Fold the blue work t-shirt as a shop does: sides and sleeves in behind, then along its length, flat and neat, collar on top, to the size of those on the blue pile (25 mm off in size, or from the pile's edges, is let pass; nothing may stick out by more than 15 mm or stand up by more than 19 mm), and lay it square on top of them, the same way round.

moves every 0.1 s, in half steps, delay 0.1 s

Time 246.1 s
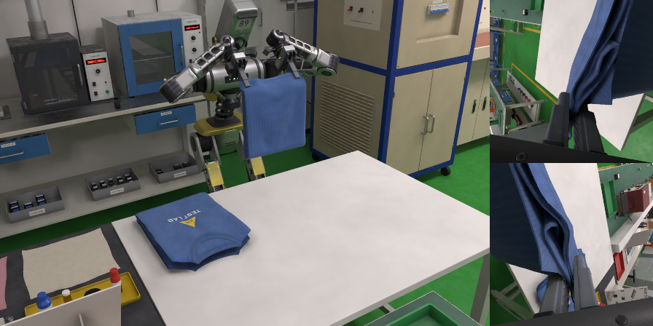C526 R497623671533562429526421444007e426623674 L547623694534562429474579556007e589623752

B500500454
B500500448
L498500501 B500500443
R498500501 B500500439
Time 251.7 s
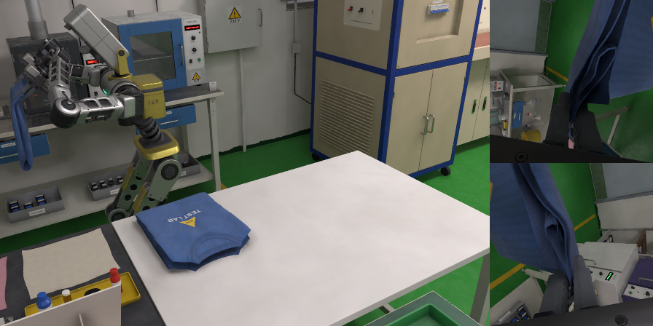C526 R259623709429562466444421473007e262623780 L283623659429562465556579527007e341623617

B507500500
B502500502
B501500508
B502500514
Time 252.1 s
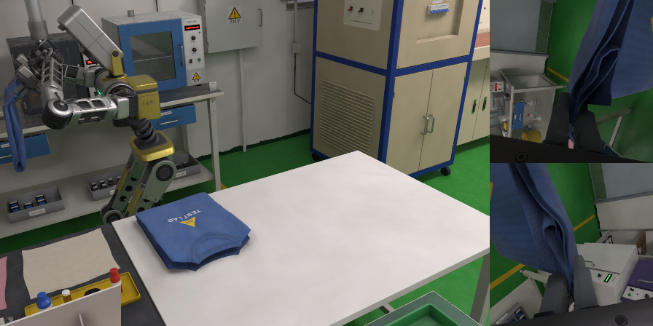C526 R255623707429562466444421473007e258623778 L279623657429562465556579527007e337623615

B503500521
L502500499 B504500527
B504500533
R501500497 B505501539
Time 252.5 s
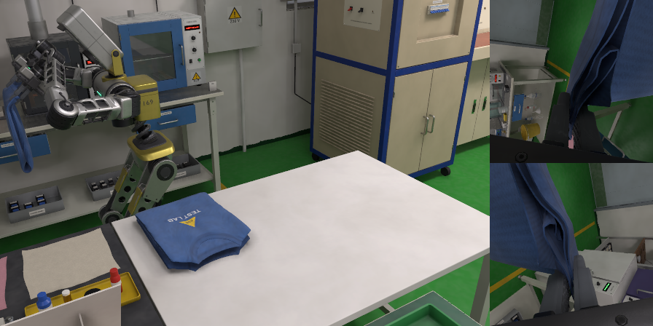C526 R256623700431562462446421470007e254623771 L283623651431562461554579530007e343623613

B506501545
L501500497 B506500550
B507500555
B507500560
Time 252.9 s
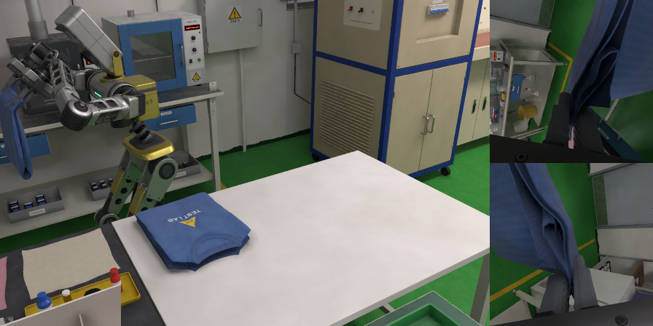C526 R259623684437562453451421463007e248623754 L292623639437562453550579537007e357623610

B508501565
B508501569
B509501573
R500498500500498500500 B509500576
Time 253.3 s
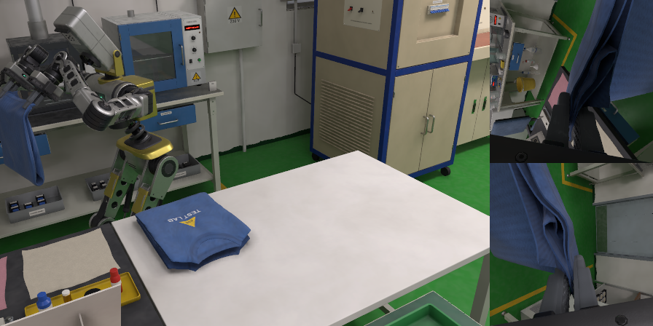C526 R267623662447562442458421454007e243623729 L308623625447562442542579545007e377623608

B510500579
R500500500 B510501582
L502500499 B510501584
B510501585
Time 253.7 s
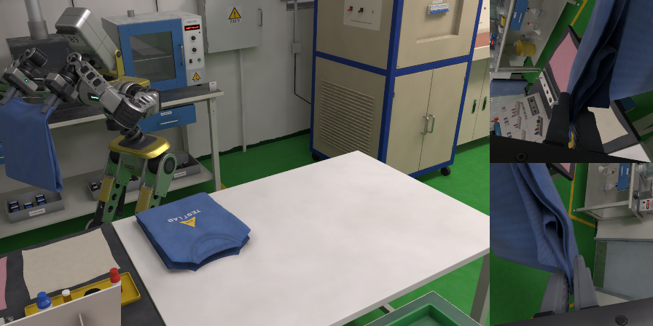C526 R282623639462562431470421446007e243623699 L330623612462562431530579554007e402623612

B510501585
B511501586
B511501586
B510501586
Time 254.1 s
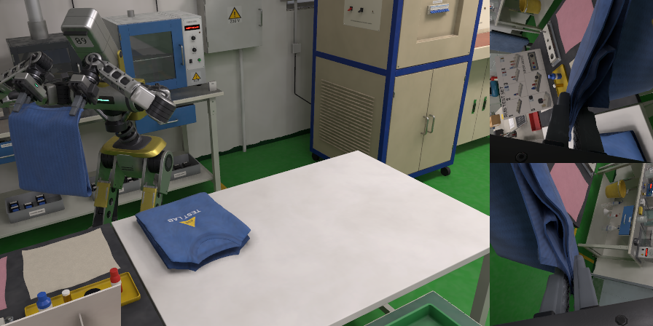C526 R304623618481562424485421440007e251623666 L358623604481562424515579560007e427623622

B510501585
L501498502 B510500584
B510500581
B509501579
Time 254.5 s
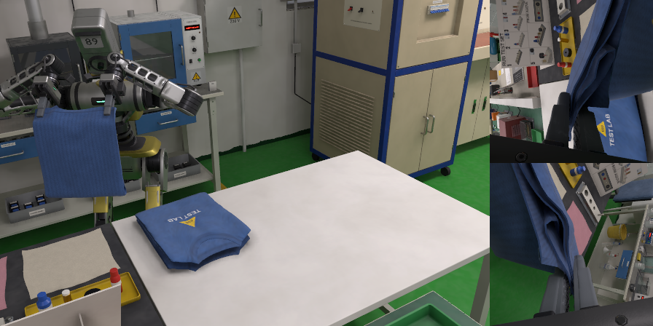C526 R331623603501562421501421438007e268623636 L387623604501562421500579562007e449623638

B509501576
B509501573
B509500569
B508500565
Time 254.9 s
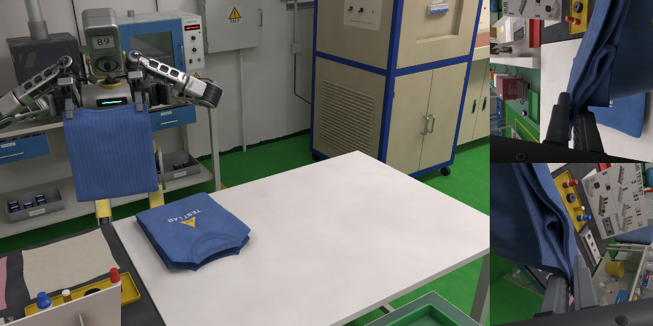C526 R361623596521562424516421440007e294623609 L414623610521562424484579560007e467623662

B507500560
L498500501 B507501556
B506501551
B505500545
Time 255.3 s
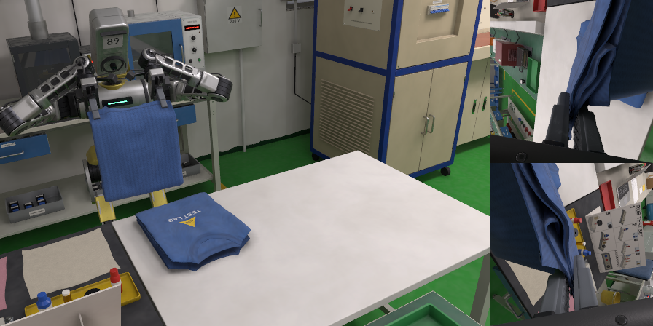C526 R380623595532562428526421444007e308623600 L430623618533562428475579556007e473623675

B505500539
B504500533
B503500527
R498500501 B502500521
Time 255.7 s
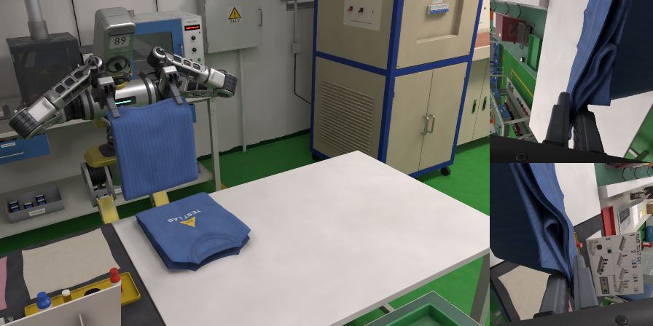C526 R394623596541562433532421447007e323623592 L441623625541562433468579553007e477623687

L497498499 B502500515
R497500499 B501500508
L499500498
hold
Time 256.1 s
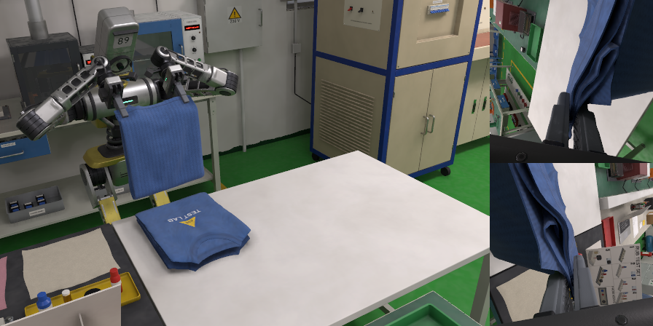C526 R400623597544562435535421449007e328623590 L446623628544562435466579551007e478623692

hold
hold
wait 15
R497506499 L497506499
R494514499501500502500e486496500 L496514498501500502500e501496506
